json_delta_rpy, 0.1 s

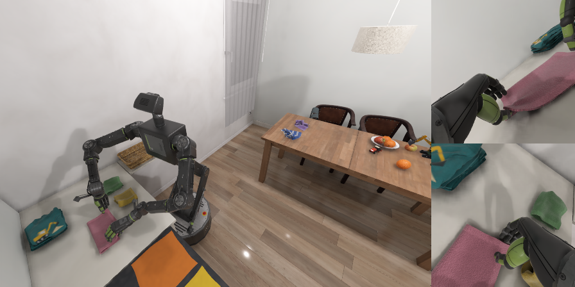R 496 -210 799, 23 33 -92, -20 -91 -37, 33, tips 15 23 124, 21 71 125, 4 71 125, -12 72 121, -27 74 110. L 554 11 798, 52 -22 -82, -76 32 -57, 32, tips 15 -23 124, 21 -70 125, 4 -70 125, -12 -71 122, -28 -73 110. Base. Camera 636 794 1774, -69 -43 -58, -50 86 -4

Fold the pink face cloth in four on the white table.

{"right": {"position": {"x": -0.7, "y": -3.9, "z": 6.8}, "rotation": {"roll": -0.2, "pitch": 0.2, "yaw": 0.0}, "grip": 0.42, "thumb": {"thumb_x": -0.1, "thumb_y": -1.0, "thumb_z": 0.0}, "index": {"index_x": 0.0, "index_y": 1.2, "index_z": 0.0}, "middle": {"middle_x": 0.0, "middle_y": 1.2, "middle_z": 0.0}, "ring": {"ring_x": 0.0, "ring_y": 1.4, "ring_z": 0.0}}, "left": {"position": {"x": -7.2, "y": 4.2, "z": 1.2}, "grip": 0.36, "thumb": {"thumb_x": 0.1, "thumb_y": 1.0, "thumb_z": -0.1}, "ring": {"ring_x": 0.0, "ring_y": -1.1, "ring_z": 0.0}, "little": {"little_x": 0.0, "little_y": -1.0, "little_z": 0.0}}}
